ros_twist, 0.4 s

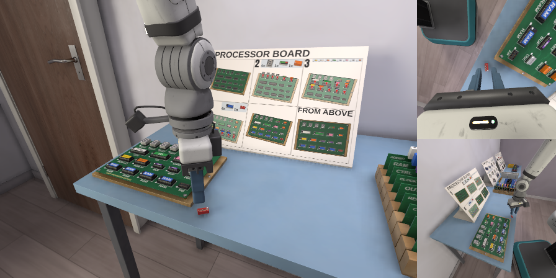R 375 -183 58, -1 1 -100, 99 16 -1, 22. Base. Camera 46 -226 324, 90 5 -44, 2 -100 -6

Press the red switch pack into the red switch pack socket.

twist: {linear: {x: 0.000, y: -0.015, z: -0.034}, angular: {x: -0.01, y: 0.00, z: 0.01}}
gripper: {position: 0.022}
cmd_vel: {linear: {x: 0.000, y: 0.000}, angular: {z: 0.000}}
